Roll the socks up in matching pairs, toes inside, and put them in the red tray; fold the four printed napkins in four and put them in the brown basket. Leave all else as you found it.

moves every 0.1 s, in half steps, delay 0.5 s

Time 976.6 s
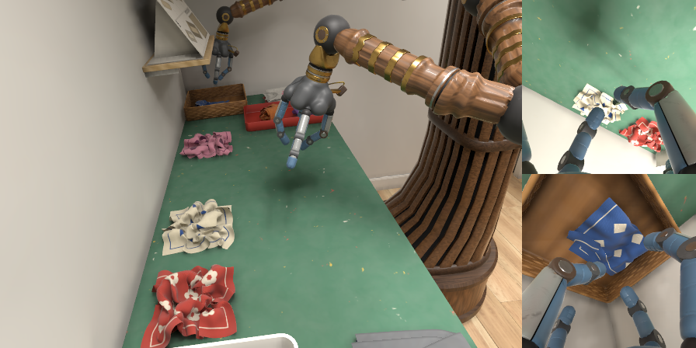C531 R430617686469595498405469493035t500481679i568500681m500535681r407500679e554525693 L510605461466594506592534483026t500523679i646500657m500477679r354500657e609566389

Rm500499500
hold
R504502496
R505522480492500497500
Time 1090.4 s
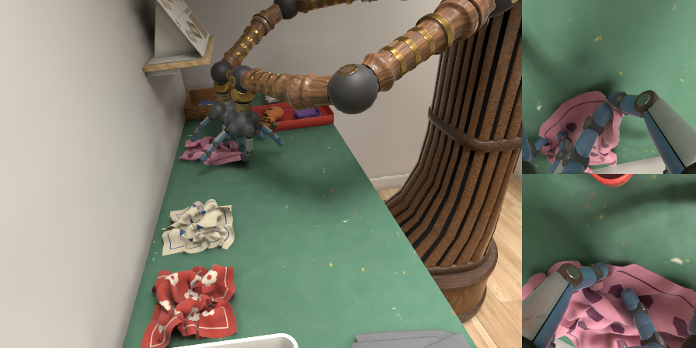C531 R448655575493600503504503400030t500489680i640500661m499538679r360500661e522540639 L468646526488599509535513407000t500512680i646500657m500495672r354500657e544565441

Rt500494502m505506498
Rm505507499
Rm505508500
Rt500497501m503507502
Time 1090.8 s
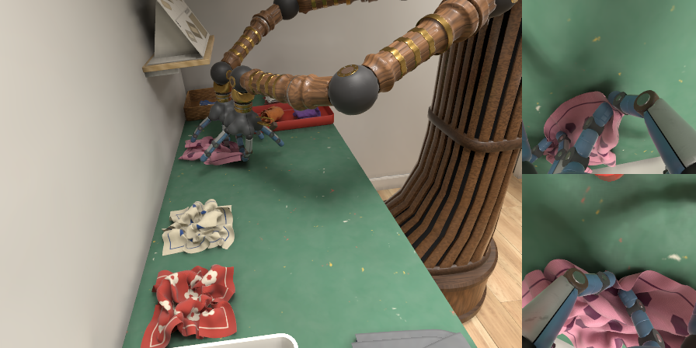C531 R448655574492600502504502400021t500494677i640500661m500534679r360500661e522541639 L468646526488599509535513407000t500512680i646500657m500495672r354500657e544565441

Rt500496503m502503503
Rt500495503m500497502
Rt500495503m498493501
Rm497493501
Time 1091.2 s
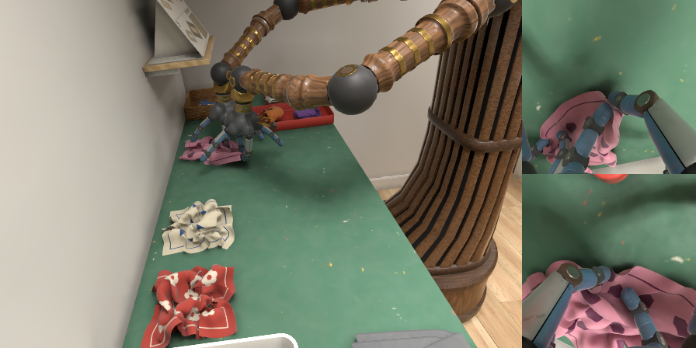C531 R448655575492600502504503400030t500489678i640500661m501539677r360500661e522541639 L468646526488599509535513407000t500512680i646500657m500495672r354500657e544565441

Rt500497502m498493501
Rt500499501m498493501
Rt500501499m497493501
Rt500504497m497492500
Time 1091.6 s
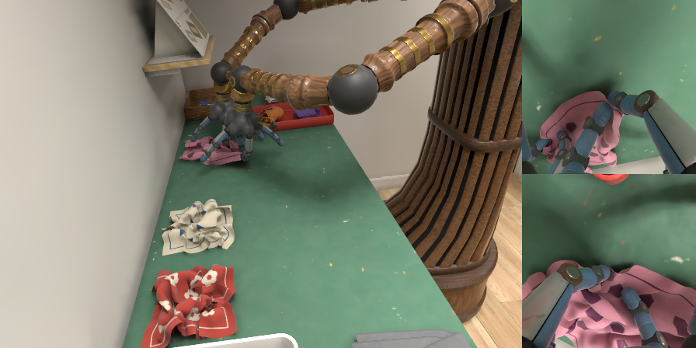C531 R448655575492600502504503400031t500487680i640500661m501537678r360500661e522540639 L468646526488599509535513407000t500512680i646500657m500495672r354500657e544565441

Rm497492500
Rt500501499m498492500
hold
Rt500499501m498492500
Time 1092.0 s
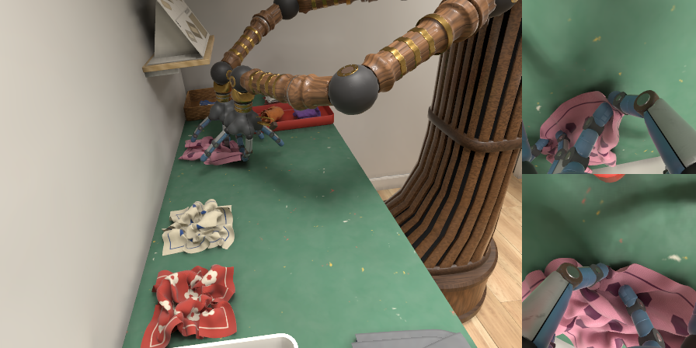C531 R448654574493600502504502400028t500485681i640500661m500532680r360500661e522540639 L468646526488599509535513407000t500512680i646500657m500495672r354500657e544565441

Rm499492500
hold
Rm499492500
hold
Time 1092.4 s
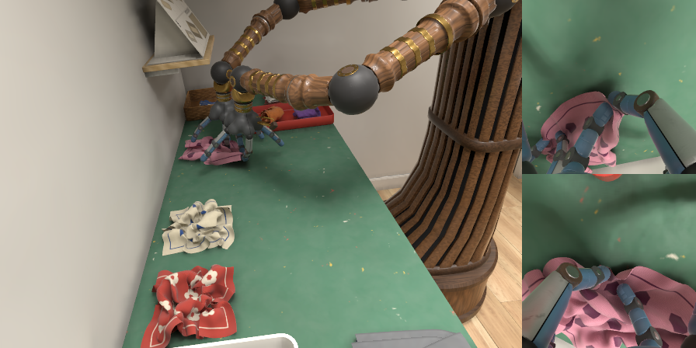C531 R448654574493600501504501400022t500488678i640500661m500530682r360500661e522540639 L468646526488599509535513407000t500512680i646500657m500495672r354500657e544565441

hold
Rm499492500
hold
hold
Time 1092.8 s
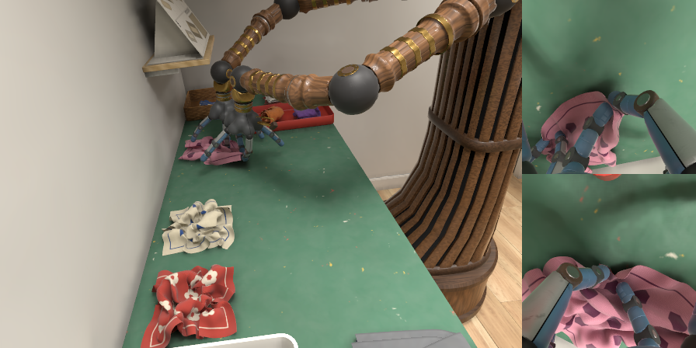C531 R448654573493600501504501400021t500487679i640500661m500528684r360500661e522540640 L468646526488599509535513407000t500512680i646500657m500495672r354500657e544565441

hold
hold
hold
hold
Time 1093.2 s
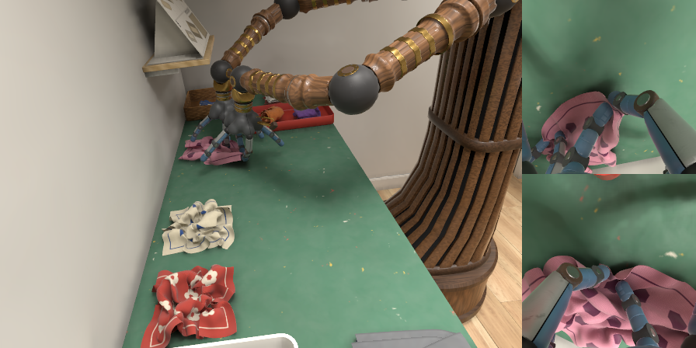C531 R448653573493600500504501400020t500487679i640500661m500527686r360500661e522540640 L468646526488599509535513407000t500512680i646500657m500495672r354500657e544565441

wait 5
R503514512
R503508512m499496499
hold
hold
hold
hold
Rm500495498
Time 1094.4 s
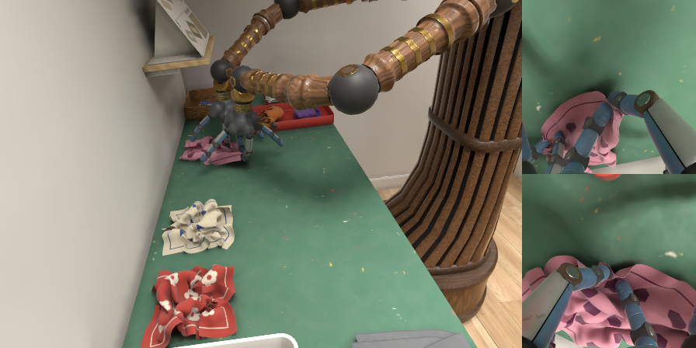C531 R448653574493600500504501400021t500488679i640500661m500528687r360500661e522540640 L468646526488599509535513407000t500512680i646500657m500495672r354500657e544565441

Rt500507497m499507500
hold
hold
hold
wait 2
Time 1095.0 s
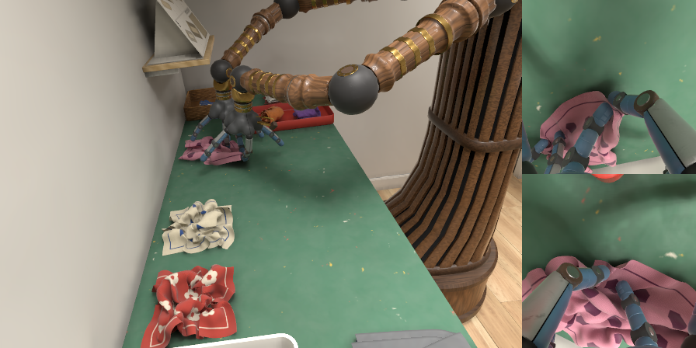C531 R448653574493600501504501400021t500489678i640500661m500529686r360500661e522540640 L468646526488599509535513407000t500512680i646500657m500495672r354500657e544565441

hold
hold
hold
hold
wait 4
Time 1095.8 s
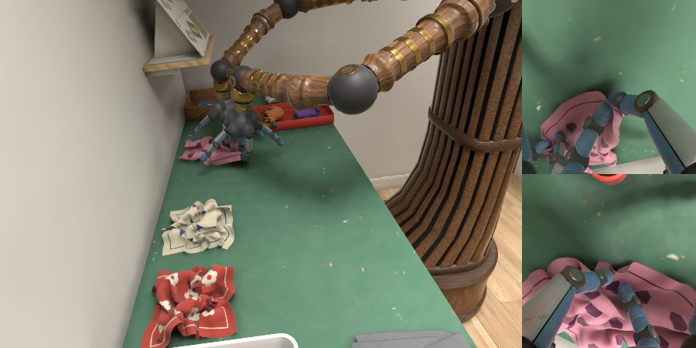C531 R448653575493600502504502400018t500494676i640500661m500532686r360500661e522540640 L468646526488599509535513407000t500512680i646500657m500495672r354500657e544565441

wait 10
R502496502
R502486504502500502500
R511482509496502504500
R521480517490504507500m500501500
R525484522489504509500
R523488521488502507500
R515492511
Re500498498
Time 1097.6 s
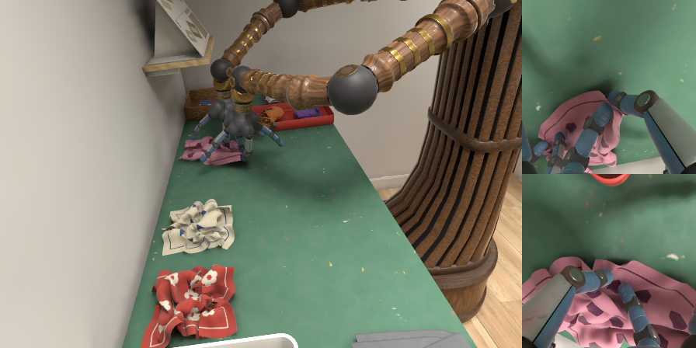C531 R449651575492600501504501400021t500494676i640500661m499535687r360500661e523538643 L467646526488599509535513407000t500512680i646500657m500495672r354500657e544565441

hold
hold
hold
hold
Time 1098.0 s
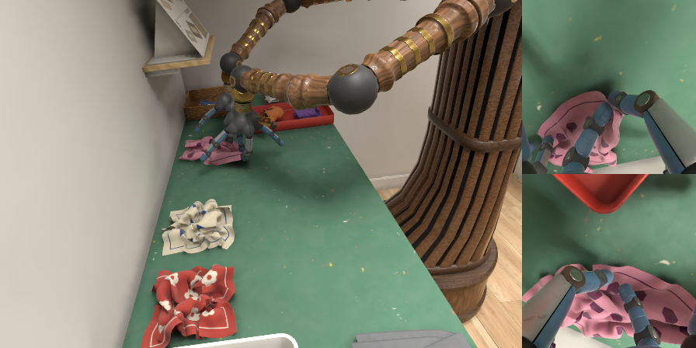C531 R453648579486599494502494400022t500494676i640500661m499535687r360500661e527536654 L468646526488599509535513407000t500512680i646500657m500495672r354500657e544565441

Rt500492501m500501499
Rt500490500m501504499
Rt500490500
Rt500488501m501502499
Rt500485503m500499498
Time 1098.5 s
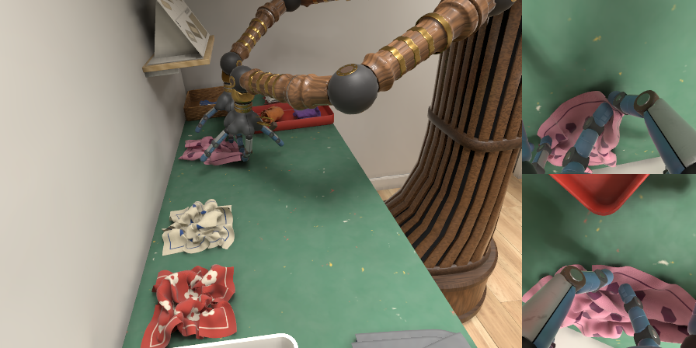C531 R453649579487599494502494400022t500494676i640500661m499536687r360500661e527535654 L468646526488599509535513407000t500512680i646500657m500495672r354500657e544565441

Rm500497497
Rm500497497
Rt500498500m500496497
Rm500495497
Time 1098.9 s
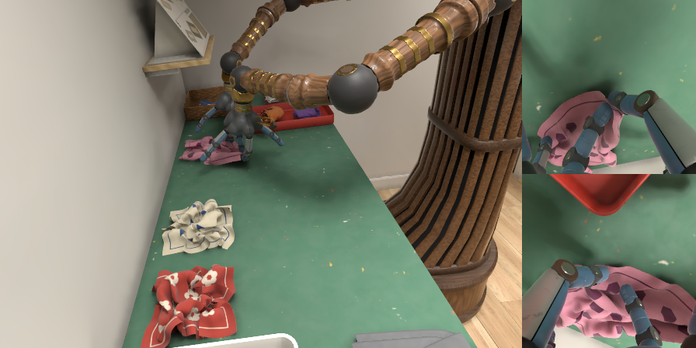C531 R453649579487599494502494400035t500484676i640500661m500538686r360500661e527535654 L468646526488599509535513407000t500512680i646500657m500495672r354500657e544565441

Rm500496497
Rm500497498
hold
hold
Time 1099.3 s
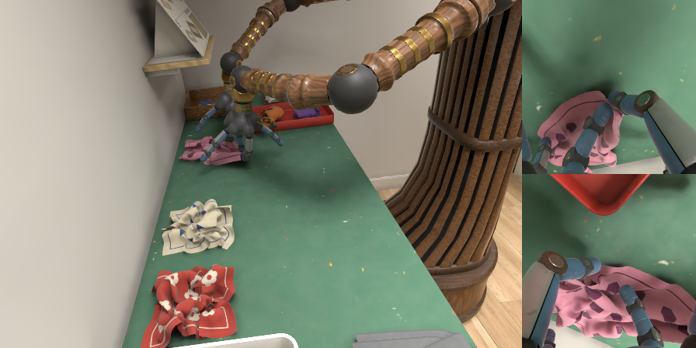C531 R453649579487599494502494400044t500470679i640500661m500534682r360500661e527535654 L468646526488599509535513407000t500512680i646500657m500495672r354500657e544565441

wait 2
R493506490502496498500
R487512479502490494500
R486514473504486492500
R487514477504488494500
R493512486502492498500
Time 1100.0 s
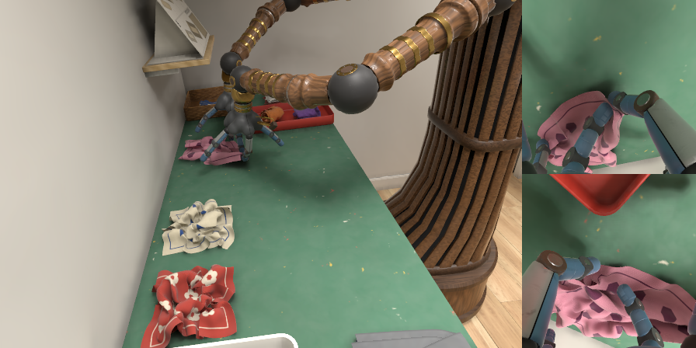C531 R453649579487599494502494400040t500470679i640500661m500530679r360500661e527535654 L468646526488599509535513407000t500512680i646500657m500495672r354500657e544565441

R502512496
R502512502
R502512500
R502506500
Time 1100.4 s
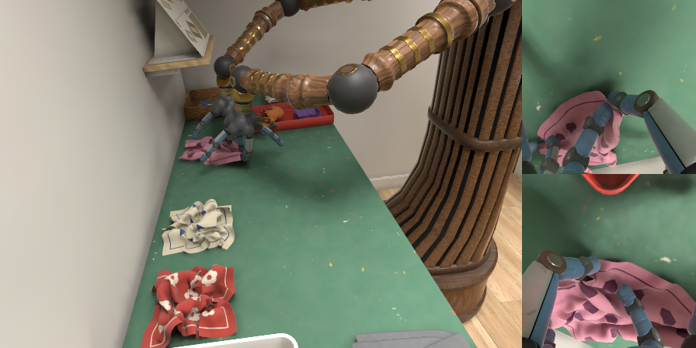C531 R449652574493600495510496401040t500470679i640500661m500530679r360500661e524540645 L468646526488599509535513407000t500512680i646500657m500495672r354500657e544565441

hold
Rt500499501
hold
R504504498500500500500t500498502
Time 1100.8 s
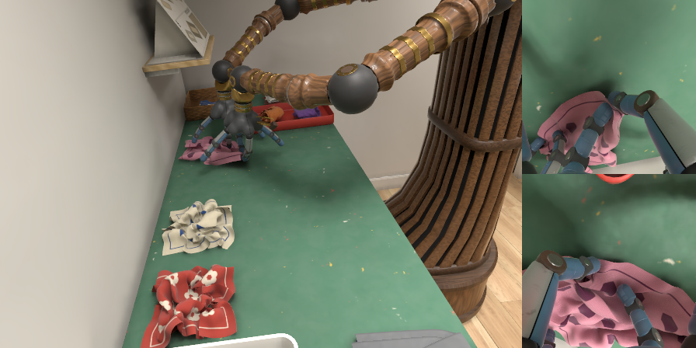C531 R449655574493600495512496401040t500471679i640500661m500530679r360500661e524542644 L468646526488599509535513407000t500512680i646500657m500495672r354500657e544565441

hold
Rt500497502
hold
Rt500496501
R502504500
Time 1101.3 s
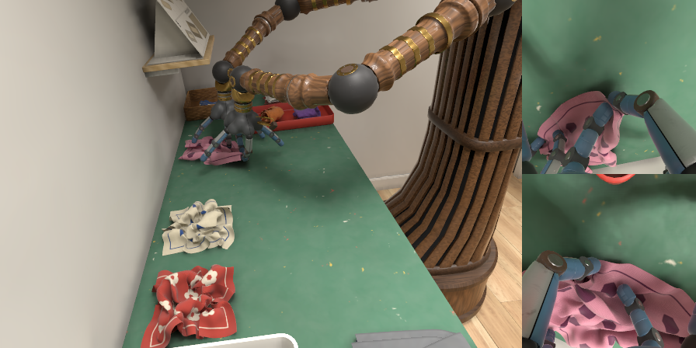C531 R449655574493600496512497401040t500471679i640500661m500530679r360500661e524542643 L468646526488599509535513407000t500512680i646500657m500495672r354500657e544565441

Rt500496500m500493500
hold
Rm500493500
Rt500497502m500493500
Rt500498503m500493500
Rt500499503m500493499
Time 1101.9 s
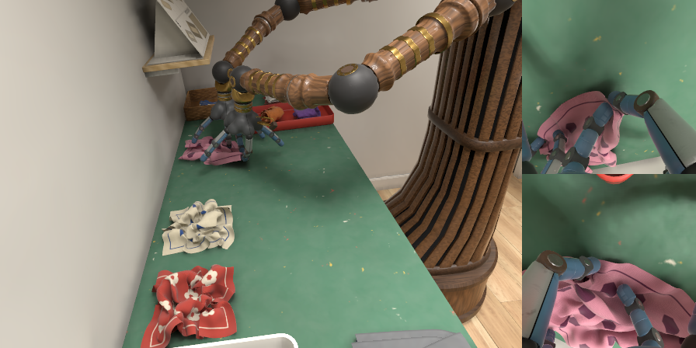C531 R449655574493600496512497401039t500470679i640500661m500529679r360500661e523542643 L468646526488599509535513407000t500512680i646500657m500495672r354500657e544565441

Rt500499503m500493499
Rm500494500
Rt500498501
Rt500496500m500498500
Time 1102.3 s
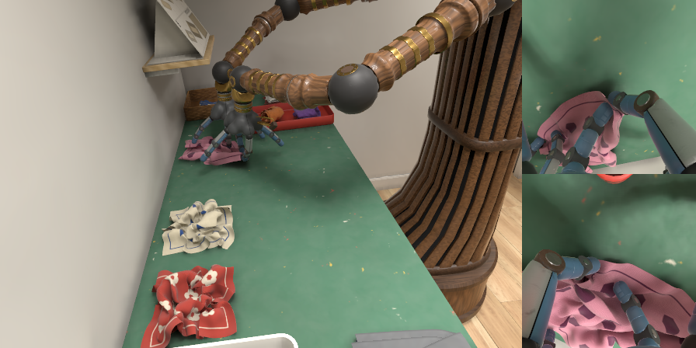C531 R449655574493600496512497401031t500470679i640500661m500520679r360500661e524542643 L468646526488599509535513407000t500512680i646500657m500495672r354500657e544565441

Rt500495499
Rt500494498
hold
Rt500497500
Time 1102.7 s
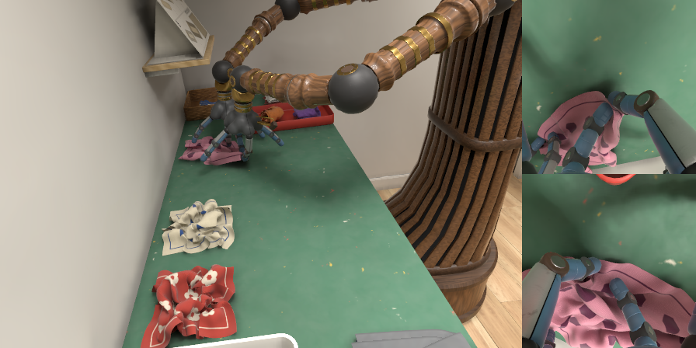C531 R449654574493600496511497401022t500472680i640500661m500513679r360500661e524542643 L468646526488599509535513407000t500512680i646500657m500495672r354500657e544565441

Rt500502501
Rt500506502m500502501
Rt500510502m499502501
Rt500510501m500501500
